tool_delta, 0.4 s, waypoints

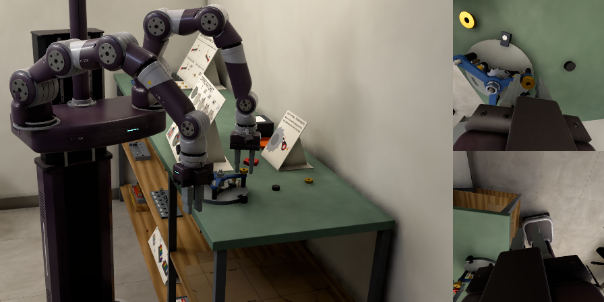R -62 639 1332, 0 100 -1, -80 0 -59, 21. L 85 678 1717, 1 100 0, 99 -1 -10, 34. Base. Camera 756, 1 34 94, 100 -4 0

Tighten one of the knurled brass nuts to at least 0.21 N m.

R500500500 L500500500500500389485 B500500500
